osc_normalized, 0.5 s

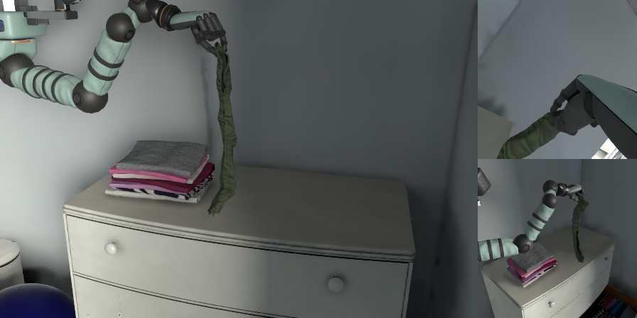R 755 -156 1325, 59 -8 -80, 79 -11 60, 0, tips 15 34 124, 21 54 125, 5 44 68, -11 41 61, -27 39 54. Base. Camera 1130 -1313 1447, -26 91 -32, 96 27 1

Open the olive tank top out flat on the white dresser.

[0.033, 0.106, -0.395, -0.088, 0.132, 0.191, 1.00, 0.000, 0.000, 0.000, 0.000, 0.000, 0.000, 0.000, 0.000, 0.000, 0.000, 0.000, 0.000, 0.000, -0.003, 0.008, 0.000, 0.000, 0.000]
